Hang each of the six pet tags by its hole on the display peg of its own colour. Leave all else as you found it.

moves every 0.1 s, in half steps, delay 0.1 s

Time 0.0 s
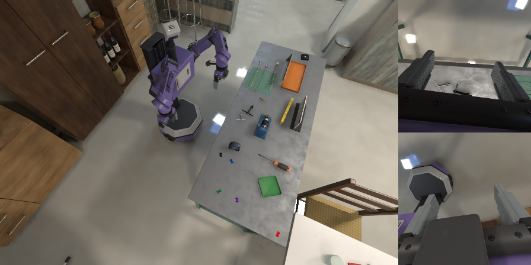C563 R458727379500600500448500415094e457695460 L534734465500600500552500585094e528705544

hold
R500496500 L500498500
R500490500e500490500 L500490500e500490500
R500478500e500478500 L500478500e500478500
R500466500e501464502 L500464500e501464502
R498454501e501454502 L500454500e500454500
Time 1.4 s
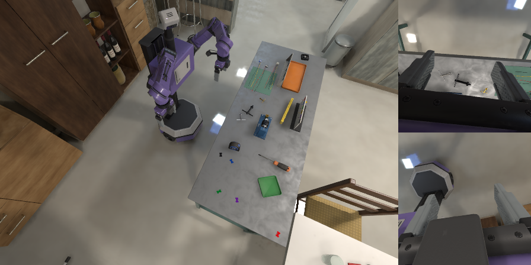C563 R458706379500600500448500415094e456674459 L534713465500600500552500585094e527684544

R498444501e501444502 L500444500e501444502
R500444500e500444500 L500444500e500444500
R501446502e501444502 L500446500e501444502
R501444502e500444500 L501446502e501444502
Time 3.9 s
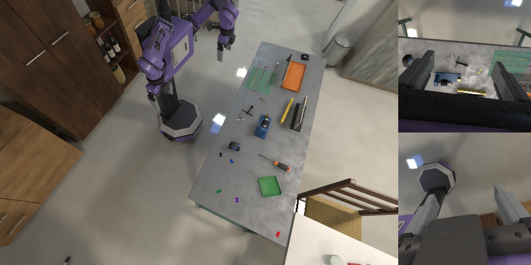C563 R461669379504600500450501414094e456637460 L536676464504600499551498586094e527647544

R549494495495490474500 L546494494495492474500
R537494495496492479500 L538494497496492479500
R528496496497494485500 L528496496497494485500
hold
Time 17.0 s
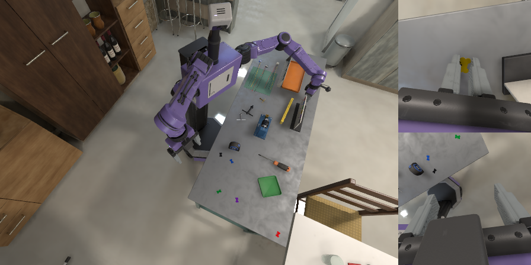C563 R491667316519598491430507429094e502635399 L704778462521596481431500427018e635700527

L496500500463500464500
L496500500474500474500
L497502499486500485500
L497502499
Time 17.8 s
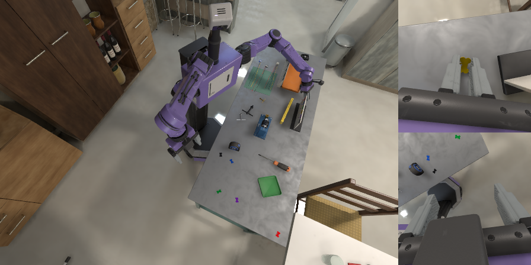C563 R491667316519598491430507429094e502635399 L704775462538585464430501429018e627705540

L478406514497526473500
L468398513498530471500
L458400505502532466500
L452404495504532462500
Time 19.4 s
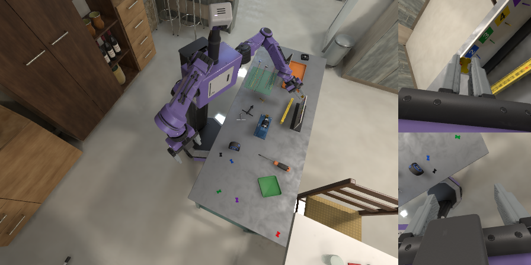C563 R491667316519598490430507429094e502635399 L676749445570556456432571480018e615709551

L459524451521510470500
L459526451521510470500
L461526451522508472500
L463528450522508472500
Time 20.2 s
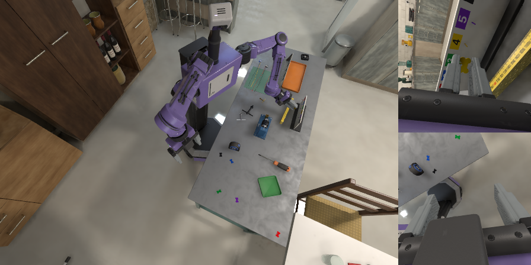C563 R491667316519598490430507429094e502635399 L664757429582541460458590506018e634703529

L512526466514504481500
L516518478
L514510489
hold
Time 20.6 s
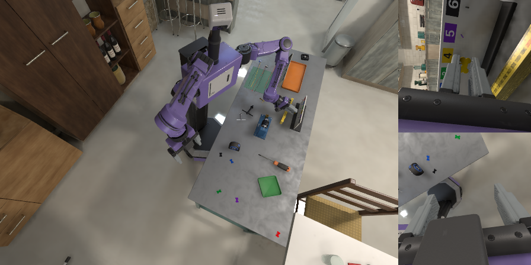C563 R491667316519598490430507429094e502635399 L666762424585535461468594514018e639703516

hold
hold
hold
L506498498
L512498497
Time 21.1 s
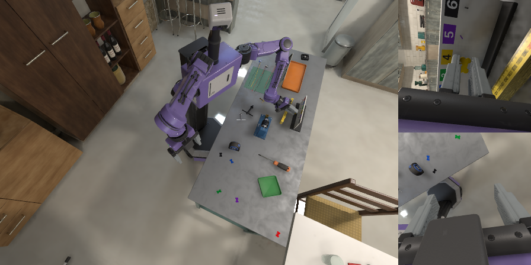C563 R491667316519598490430507429094e502635399 L666762423585536461467593514018e640703516

L516498495
L516500495
L511500495
L509500496
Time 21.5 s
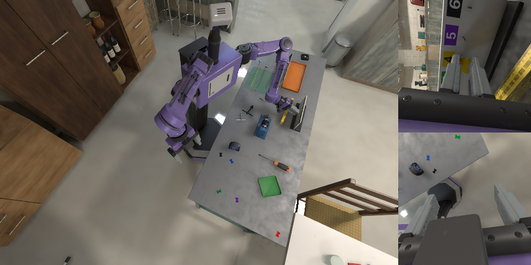C563 R491667316519598490430507429094e502635399 L668762423585536461467593514018e640703516

L507500496
L508500495
L508502495
L508502497
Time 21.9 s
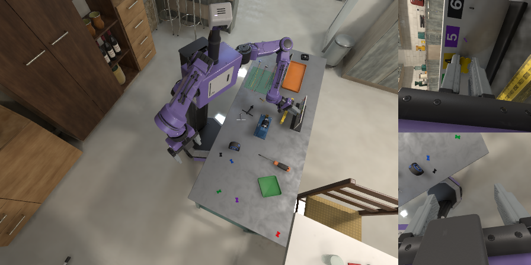C563 R491667316519598490430507429094e502635399 L670762422585535461468593514018e640703516

L506502498
L504500500
hold
hold
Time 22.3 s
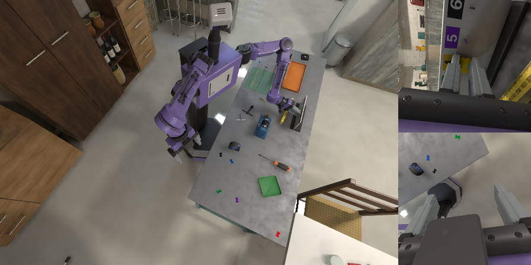C563 R491667316519598490430507429094e502635399 L671762421585536461467593514018e640703515

hold
L500500500500500500510
L500500500500500500508
hold
hold
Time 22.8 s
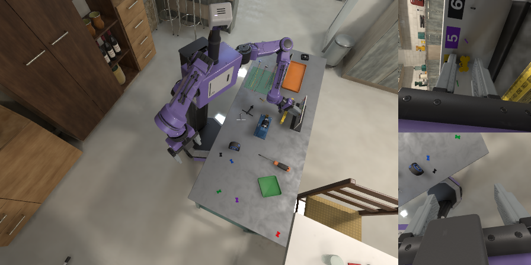C563 R491667316519598490430507429094e502635399 L671762421585535461467593514026e640703515

L494498502
L485494507
L471486514499500503500
L456476521500500507500
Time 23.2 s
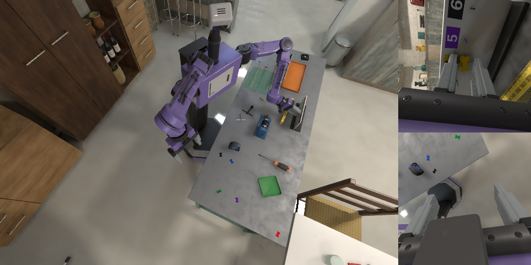C563 R491667316519598490430507429094e502635399 L670761422585536461467593514026e640703516

L455464519502498518500
L473450513505494530500
L498436501508492545500
L523424488508488557500
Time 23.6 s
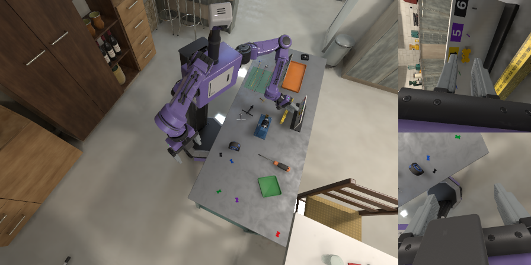C563 R491667316519598490430507429094e502635399 L664757425582543462460590515026e638701521

L535416480510488563500
L540416477510488563500
L535424477510488556500
L530436481509490547500
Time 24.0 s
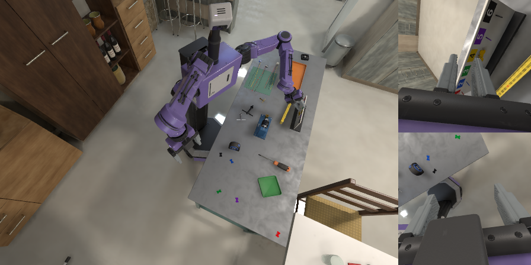C563 R491667316519598490430507429094e502635399 L669744423567568471433572515026e637696522

L524450485507490536500
L517464489506492527500
L510476494503494519500
L505488497
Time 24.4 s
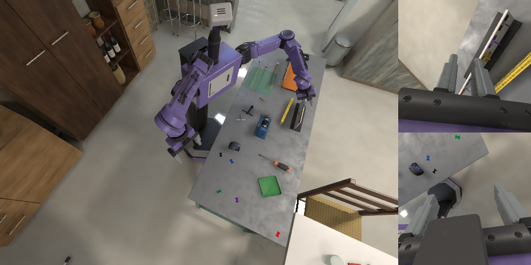C563 R491667316519598490430507429094e502635399 L674735420550584478416553513026e639690515

hold
L502498499500500500500
L500500500
hold
hold
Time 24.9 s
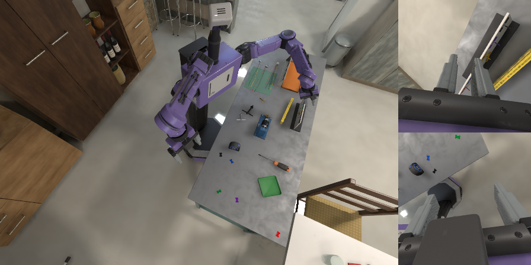C563 R491667316519598490430507429094e502635399 L674734419547586479415550513026e639690515

B500500496
B500500488
B500500478
L498498497 B500500470
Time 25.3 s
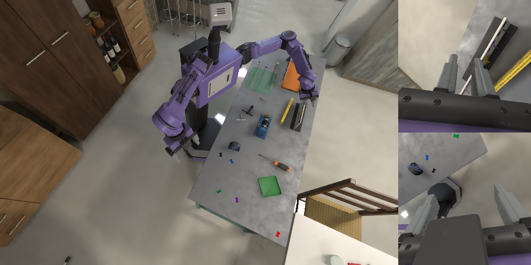C563 R488667317518598490428507431094e501635399 L673734416547585477415550515026e640690513

B500500462
R497500499 B500500454
R496500500 L499500498 B500500447
B500500440
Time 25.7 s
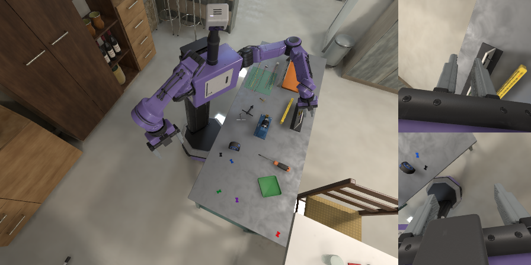C563 R469667320517598488420507440094e493635401 L665734397544585472417550525026e644690499

B500500434
B500500429
L497498499 B500500425
R498500501 B500500422
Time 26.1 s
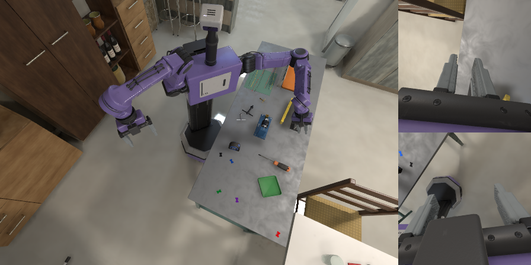C563 R436667334514598484409507460094e477635408 L645734363536585463425550543026e647690465

B500500419
L497500499500502500500 B500500417
B500500416
B500500417
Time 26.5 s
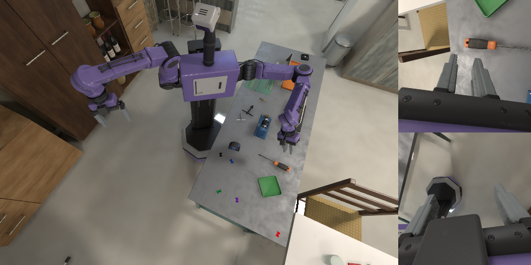C563 R409667353510598482402507480094e467635415 L619734337527586456436550558026e644690440

B500500418
B500500420
B500500423
L503498501 B500500427
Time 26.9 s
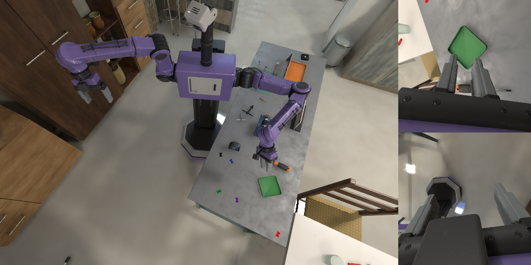C563 R384667381506598480400507504094e455635428 L584734315516586451453550572026e633690409

B500500431
B500500437
B500500444
L501500502 B500500451
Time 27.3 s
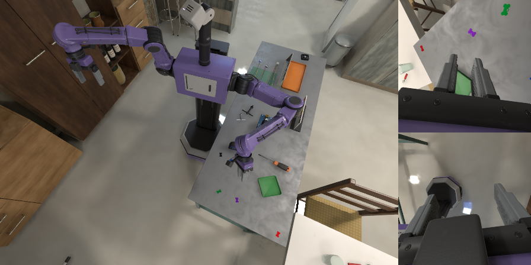C563 R370668409502598479403507524094e448635440 L552734304506586449468550580026e618690385

R502500499 L503500501 B500500458
B500500466
R503500498 L503500501 B500500474
B500500483
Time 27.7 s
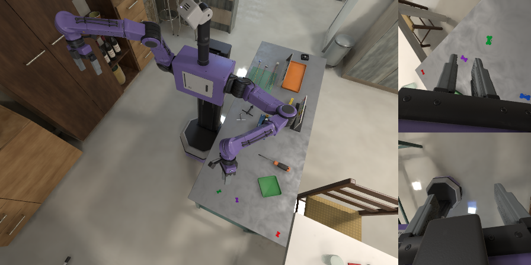C563 R364668426499598479407507535094e445635449 L533734300499586448478550583026e607690372

R502498496 L504500500500498500500 B500500492
L504500500 B503500498
B510500500
B520500501
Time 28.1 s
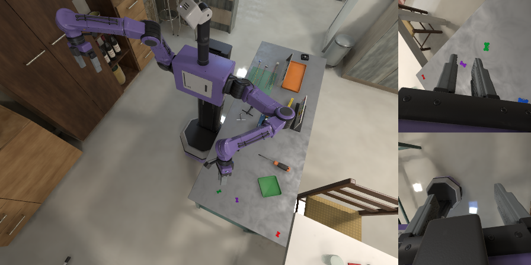C563 R363667428498598479408507538094e444635451 L529733299499585448479551584026e603690369

B529500501
B538500500
B546500500
B553500500
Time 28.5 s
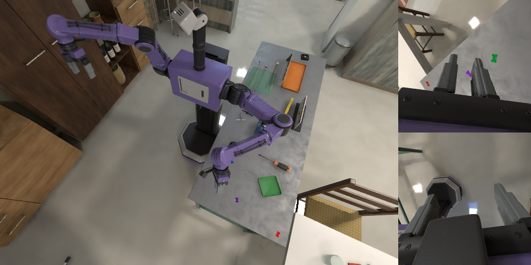C563 R356667416498598479408507537094e439635440 L523734287499585448479551584026e598690358

B558500500
B563500500
B567500500
B569500500
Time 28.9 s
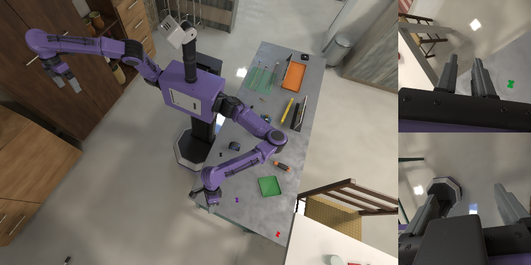C563 R343667390498598479407507537094e424635412 L510734261499585448479551584026e584690330

B570500500
B570500500
B569500500
B566500500
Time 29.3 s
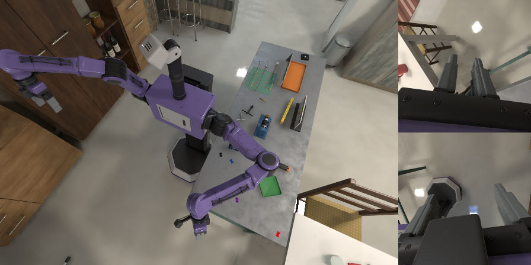C563 R331667366499598479407507537094e414635392 L498734237499586448479550584026e573690310

B562500500
B556500500
B550500500
B543500501
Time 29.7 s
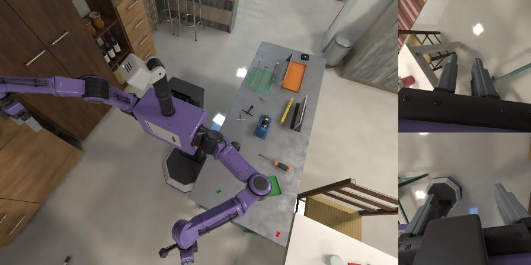C563 R319668342499598479407507537094e402635368 L486734214499586448479550584026e561690286

B535500501
B526500500
B516500500
B507500500
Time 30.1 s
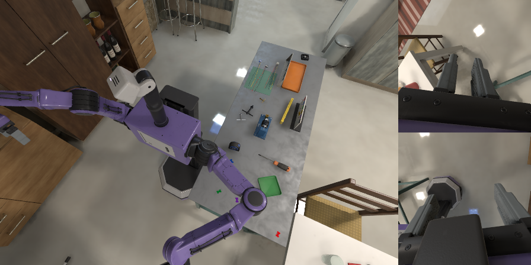C563 R313668330499598479407507537094e394635354 L480734202499586448479550584026e554690272

B501500506
B499500518
R503500501 B500500533
R503500493 L503502498 B500500546
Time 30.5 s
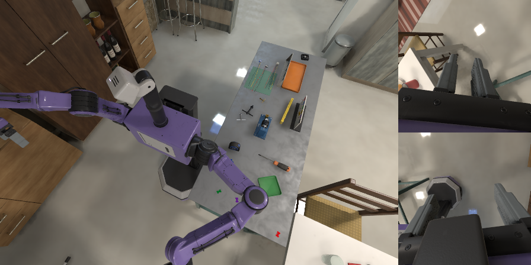C563 R315667323500598479406507533094e395635349 L488733203502585448475551582026e558690275

B500500557
L504502500 B500500566
R503498501 B500500572
B500500574
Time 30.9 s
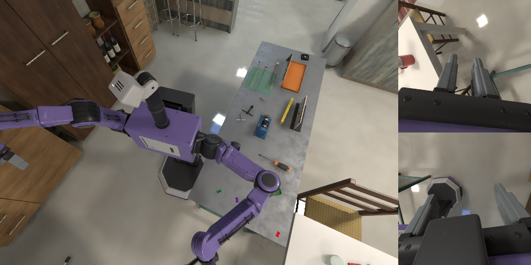C563 R326667295504598479401507514094e400635337 L519734211511586449460550576026e574690296

L501498502 B500500575
B500500572
R500500500 B500500567
B500500559
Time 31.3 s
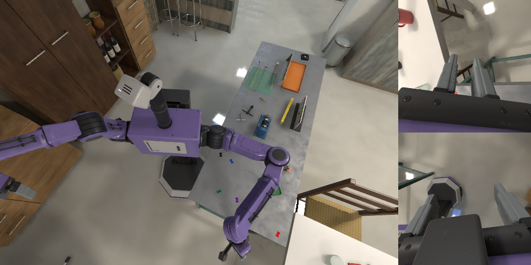C563 R346668268508598481400507493094e408635324 L552734227522586453444550566026e588690322

B500500550
B500500537
R497500502 L497500499 B500500523
L496500498 B500500510
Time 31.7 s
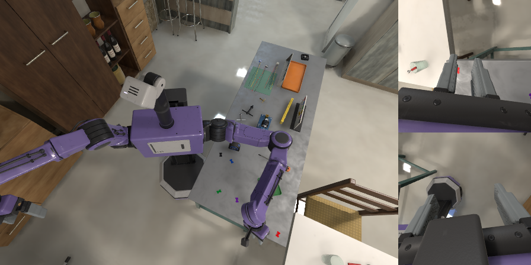C563 R359667256510598482402506481094e414635319 L568734238527586456437550559026e593690337

R494502502 L493500497
hold
hold
hold
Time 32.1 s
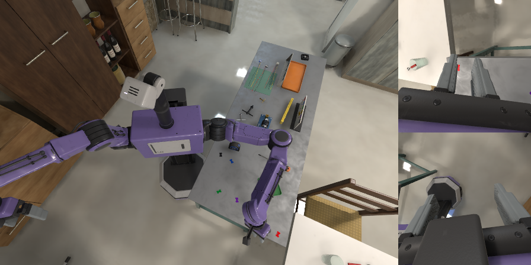C563 R358668255510598482402507481094e414635318 L568734239527586456437550559026e593690337

hold
L513510501504498502500
L527520502509496506500
L550538501516494514500
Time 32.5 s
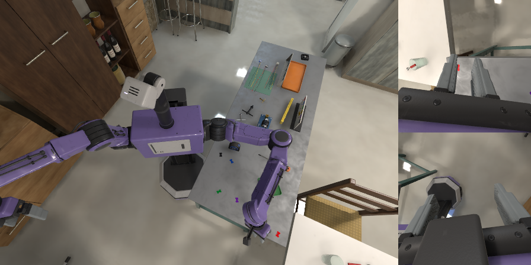C563 R358668256510598482402507481094e414635318 L569734239527586457436550559026e593690337

L572554501522492519500
L591570501528490525500
L604580502532488527500
L609584503535486528500
